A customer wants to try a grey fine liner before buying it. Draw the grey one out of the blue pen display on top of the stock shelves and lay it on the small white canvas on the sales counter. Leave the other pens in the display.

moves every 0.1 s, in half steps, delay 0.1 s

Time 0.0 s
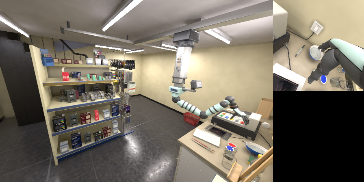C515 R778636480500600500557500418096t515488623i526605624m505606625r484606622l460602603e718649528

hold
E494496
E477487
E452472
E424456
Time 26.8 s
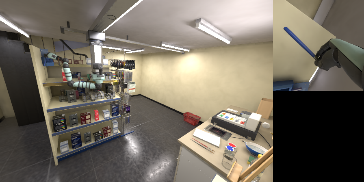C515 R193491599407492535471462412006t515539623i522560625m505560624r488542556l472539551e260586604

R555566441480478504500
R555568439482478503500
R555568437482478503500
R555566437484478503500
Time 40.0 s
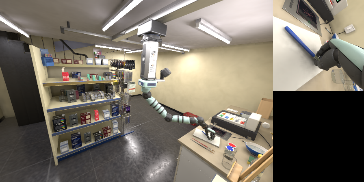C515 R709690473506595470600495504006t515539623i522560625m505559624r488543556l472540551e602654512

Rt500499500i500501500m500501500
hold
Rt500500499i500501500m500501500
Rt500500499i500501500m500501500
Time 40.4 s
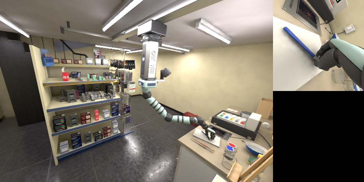C515 R709690473506595470600495504010t515536624i522561625m505561625r488543556l472540551e602654512

Rt500498500i500503500m500503500
Rt500496500i500504500m500504500
Ri500503500m500503500
Rt500495500m500501500r500498504l500499504
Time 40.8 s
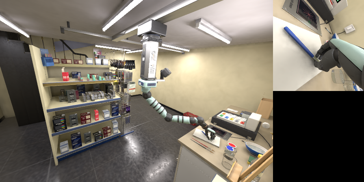C515 R709690473506595470600495504015t515534624i522564625m505564625r488543556l472540551e602654512

R500498500t500495500i500501500m500501500r500499505
R498482501499500494500t500494501i500502501m500502501r500499505l500499504
R498466501496500489500t500496501r500499506l500499504
R495456503495500487500t500494500i500505500m500505500l500499504
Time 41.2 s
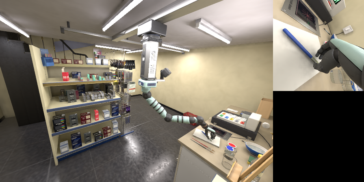C515 R709687473509595469600492504023t515528624i522567625m505566625r488541561l473539555e602655512

R495448503494500485500t500492500i501507500m500508500r500499504l500499504
R490442503493500483500t500490500i501510500m500511500
R489440504492500482500t500489500i501511500m500511500
R483434507492500479500t500490500i501509500m500509500
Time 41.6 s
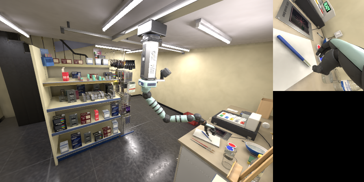C515 R707675473520591464598480504041t515519624i523575626m505575626r489540566l473538559e598659514

R479430508491500477500m500506500
R479434508490500478500
R481444507492500482500i500501500
R487468505496500489500
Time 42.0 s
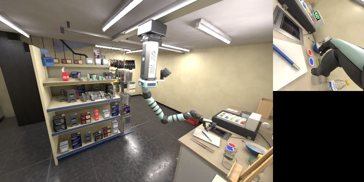C515 R704660475535584458593465507057t515511624i524582626m505583625r489540566l473538560e593665516

hold
hold
hold
hold
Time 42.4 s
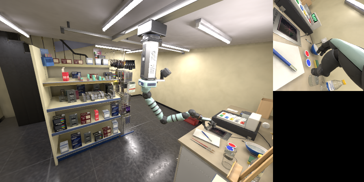C515 R703658475537582457592462507057t515511624i524582626m505583625r489540566l473538560e591666517

hold
hold
hold
hold
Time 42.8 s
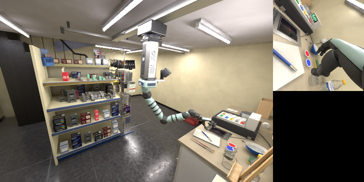C515 R703658475537582457592462507057t515511624i524582626m505583625r489540566l473538560e591666517

hold
hold
hold
hold
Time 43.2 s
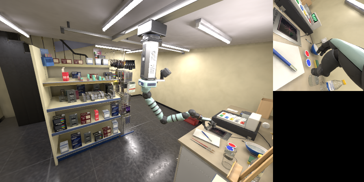C515 R703658475537582457592462507057t515511624i524582626m505583625r489540566l473538560e591666517

done
